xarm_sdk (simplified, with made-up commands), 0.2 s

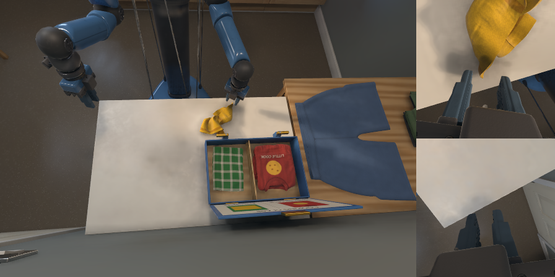R 381 -267 272, 21 0 -98, 95 -25 20, 20. L 276 273 69, 0 0 -100, -52 -86 0, 34. Base. Camera 751 64 947, -31 9 -95, 6 100 7
right.set_servo_cartesian([380.7, -266.8, 271.8, 168.3, -2.9, 75.7])
right.set_gripper_position(179)
left.set_servo_cartesian([276.5, 272.6, 68.5, 180.0, 0.0, -31.0])
left.set_gripper_position(312)
base.move(0.0, 0.0, 0.0)

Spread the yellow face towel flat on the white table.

right.set_servo_cartesian([380.8, -266.8, 271.7, 168.4, -2.9, 75.7])
left.set_servo_cartesian([275.4, 275.2, 68.3, 180.0, 0.0, -35.0])
base.move(0.0, -0.2, 0.0)
